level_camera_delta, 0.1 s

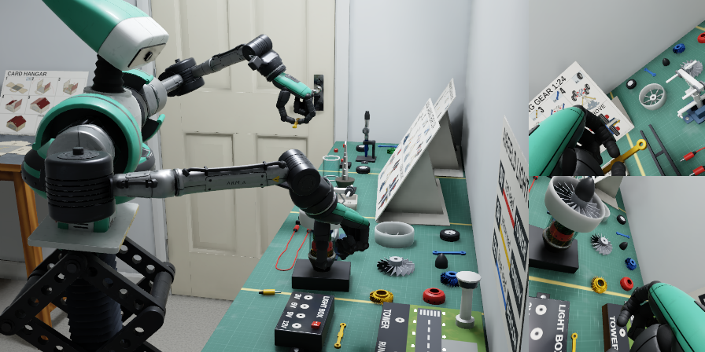R 121 479 1028, 5 100 -5, 71 0 71, 16, tips 17 24 107, 18 65 108, 6 44 74, -10 40 67, -21 39 60. L 78 350 1595, 1 100 -1, -97 1 24, 0, tips 18 -35 106, 19 -55 107, 7 -45 63, -10 -43 56, -22 -42 51. Base. Camera 617, -1 29 96, 100 2 0

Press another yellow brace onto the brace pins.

R503512487499495499494t500504500i500495500m500500500r500500501l500500500 L500500500t500496498i501505497m500500500r500500500l500500500 B500500500
